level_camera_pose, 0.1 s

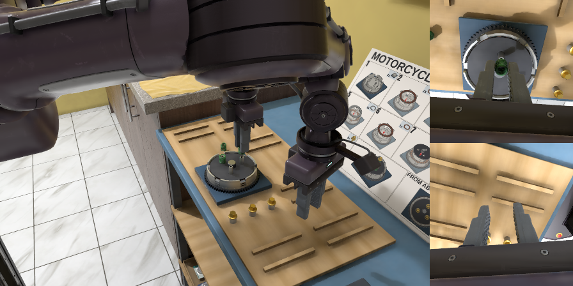R 154 459 480, 0 100 0, -72 0 -69, 29. L 46 472 706, 0 100 0, 40 0 -92, 16. Base. Camera 580, -2 55 83, 100 4 0
R538615370500600500428500431029 L512618427500600500540500408016 B500500500

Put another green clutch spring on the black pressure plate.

L512620427500600500540500408012
